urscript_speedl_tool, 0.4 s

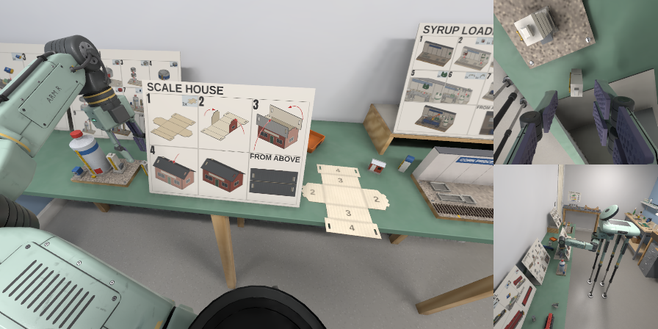R -314 377 435, 18 98 -10, 49 0 87, 40. Base. Head 7 45. Camera 467, 0 70 71, 100 0 0

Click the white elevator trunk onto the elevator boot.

speedl(in_tool([-0.002, 0.001, 0.013, 0.00, 0.01, 0.01]), a=5)
rq_move(169)
set_base([0.000, 0.000, 0.000])
set_head([0.00, 0.00])
